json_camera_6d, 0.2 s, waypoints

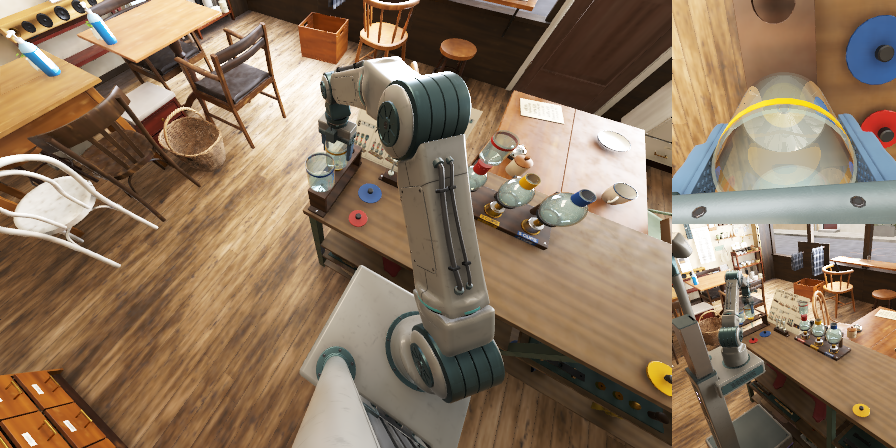R 5 -248 769, 1 45 89, 86 46 -24, 80. Base. Camera 1521, 0 -45 -89
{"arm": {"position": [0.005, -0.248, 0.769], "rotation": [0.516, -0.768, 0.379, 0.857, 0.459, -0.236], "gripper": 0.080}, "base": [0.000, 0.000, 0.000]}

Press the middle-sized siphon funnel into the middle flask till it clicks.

{"arm": {"position": [0.006, -0.263, 0.741], "rotation": [0.516, -0.768, 0.380, 0.857, 0.460, -0.234], "gripper": 0.070}, "base": [0.000, 0.000, 0.000]}
